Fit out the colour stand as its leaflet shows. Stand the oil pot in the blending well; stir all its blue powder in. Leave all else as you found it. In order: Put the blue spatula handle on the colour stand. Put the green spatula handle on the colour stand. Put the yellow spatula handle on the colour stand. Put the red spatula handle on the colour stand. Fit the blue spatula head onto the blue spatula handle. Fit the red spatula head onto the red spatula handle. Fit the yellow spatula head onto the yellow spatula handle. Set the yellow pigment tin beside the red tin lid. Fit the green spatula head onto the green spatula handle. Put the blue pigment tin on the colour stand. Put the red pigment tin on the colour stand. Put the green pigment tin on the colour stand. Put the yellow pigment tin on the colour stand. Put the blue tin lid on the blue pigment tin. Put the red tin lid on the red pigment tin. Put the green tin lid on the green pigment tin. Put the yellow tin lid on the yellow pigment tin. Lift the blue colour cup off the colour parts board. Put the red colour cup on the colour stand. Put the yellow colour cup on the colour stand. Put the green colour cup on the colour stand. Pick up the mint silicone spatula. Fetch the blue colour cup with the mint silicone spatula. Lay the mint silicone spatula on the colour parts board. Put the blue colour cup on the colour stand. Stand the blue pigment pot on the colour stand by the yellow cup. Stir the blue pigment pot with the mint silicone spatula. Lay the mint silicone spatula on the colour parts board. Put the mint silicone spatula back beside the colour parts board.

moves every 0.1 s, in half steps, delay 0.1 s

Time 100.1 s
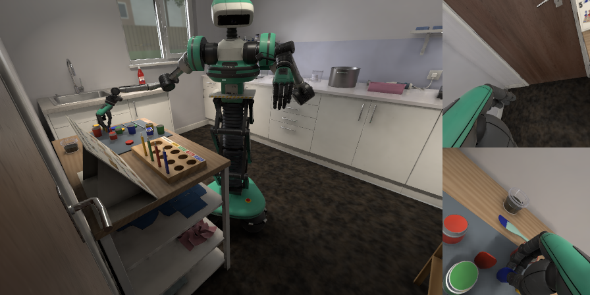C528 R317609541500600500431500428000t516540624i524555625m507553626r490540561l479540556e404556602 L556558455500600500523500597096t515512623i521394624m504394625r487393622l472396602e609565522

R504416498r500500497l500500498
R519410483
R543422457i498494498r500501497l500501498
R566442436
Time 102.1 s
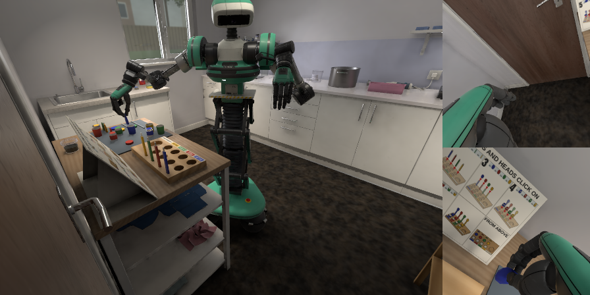C528 R387572474500600500429500429000t516540624i523555625m508553626r490542556l478542551e397550572 L556558455500600500523500597096t515512623i521394624m504394625r487393622l472396602e609565522

R583482418
R583482418
R583484418
R583486420498500500500
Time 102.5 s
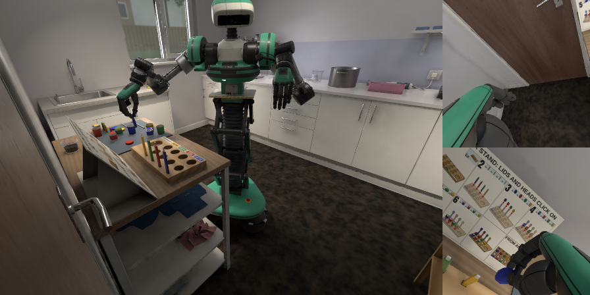C528 R404568457500600501429500430000t516540624i523555625m508553626r490542556l478542551e405553552 L556558455500600500523500597096t515512623i521394624m504394625r487393622l472396602e609565522

R583486420
R581486419
R583490418
R583494418498502500500
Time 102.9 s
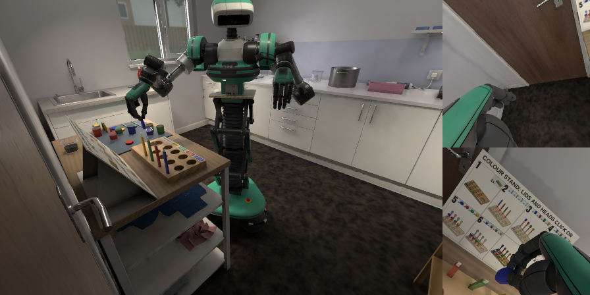C528 R421566441500600500429500430000t516540624i523555625m508553626r490542556l478542551e417551534 L556558455500600500523500597096t515512623i521394624m504394625r487393622l472396602e609565522

R583498418
R579502421m498491495r500501500
R575510425
R560518440
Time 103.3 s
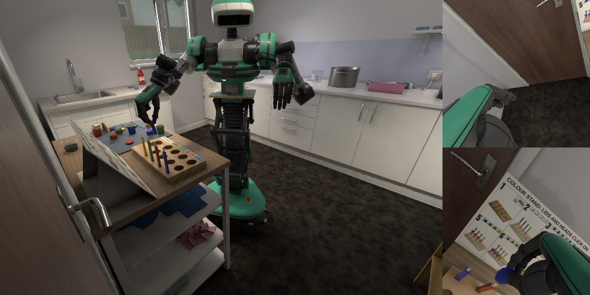C528 R437566425500600500428500431000t516540624i523555625m507553626r490543556l478542551e432545521 L556558455500600500523500597096t515512623i521394624m504394625r487393622l472396602e609565522

R540526461
R519526479
R509520491
R504510496
